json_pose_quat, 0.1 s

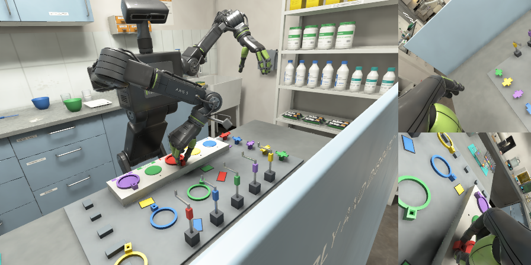R 431 -149 55, -27 -2 -96, 2 -100 2, 4, tips 15 33 124, 16 59 126, 6 45 63, -10 42 56, -22 42 51. L 414 259 300, 0 0 -100, -100 0 0, 96, tips 15 12 123, 21 -106 124, 4 -106 125, -13 -107 122, -28 -104 102. Base. Camera 961 -511 423, -70 59 -39, 66 75 -6
{"right": {"position": [0.431, -0.149, 0.055], "rotation": [0.011, 0.991, 0.008, -0.137], "gripper": 0.004, "thumb": [0.015, 0.033, 0.124], "index": [0.016, 0.059, 0.126], "middle": [0.006, 0.045, 0.063], "ring": [-0.010, 0.042, 0.056], "little": [-0.022, 0.042, 0.051]}, "left": {"position": [0.414, 0.259, 0.300], "rotation": [0.001, 0.708, -0.707, 0.000], "gripper": 0.096, "thumb": [0.015, 0.012, 0.123], "index": [0.021, -0.106, 0.124], "middle": [0.004, -0.106, 0.125], "ring": [-0.013, -0.107, 0.122], "little": [-0.028, -0.104, 0.102]}, "base": [0.000, 0.000, 0.000]}

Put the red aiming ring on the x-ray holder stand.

{"right": {"position": [0.430, -0.149, 0.055], "gripper": 0.008, "thumb": [0.015, 0.029, 0.124], "index": [0.015, 0.063, 0.126], "ring": [-0.011, 0.042, 0.057], "little": [-0.021, 0.042, 0.051]}}
